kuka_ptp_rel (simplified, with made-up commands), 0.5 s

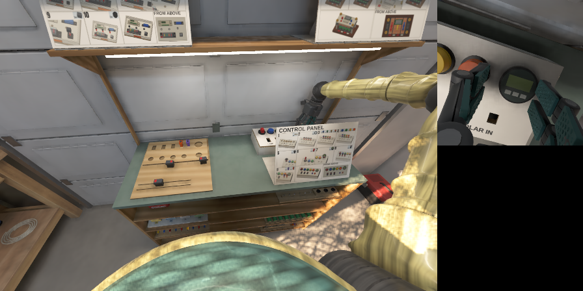R joints 125 54 24 70 -56 -66 -1, 793 -691 961, 1 1 -100, -4 -100 -1, 64. Torso joints 667. Base. Head -10 44. Camera 131 -16 1520, 71 -12 -69, -17 -98 0

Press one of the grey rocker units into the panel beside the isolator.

PTP_REL {A1 4.72, A2 -1.90, A3 0.67, A4 12.39, A5 -3.64, A6 1.57, A7 2.53}
GRIP(36.9)
